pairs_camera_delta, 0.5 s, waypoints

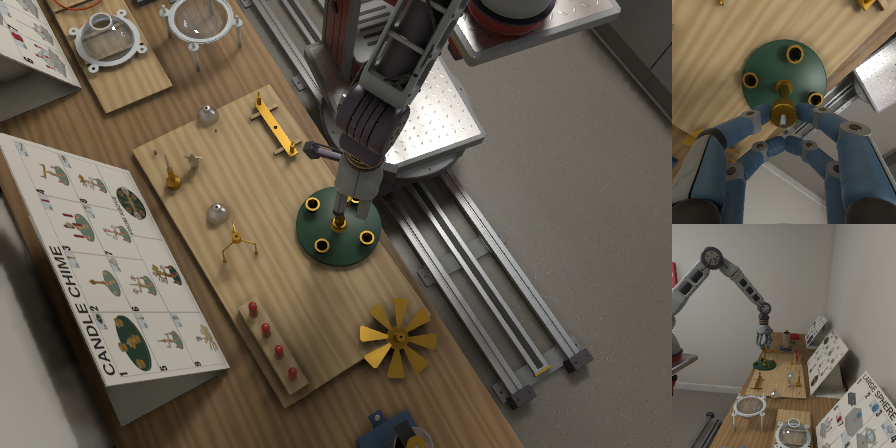R 30 -40 1113, -7 40 91, 25 -88 40, 20, tips 18 -18 147, 18 18 147, -18 6 142, -18 -6 142. Base. Camera 1143, 7 -39 -92

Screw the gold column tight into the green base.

position x=+0 y=+2 z=-1 rotation rx=-0.4 ry=+2.3 rz=+5.7 grip=+11 thumb thumb_x=+0 thumb_y=-7 thumb_z=+0 index index_x=+0 index_y=+7 index_z=+0 middle middle_x=+0 middle_y=+9 middle_z=+1 ring ring_x=+0 ring_y=-8 ring_z=+1 | base forward=+0 left=+0 turn_left=+0.0
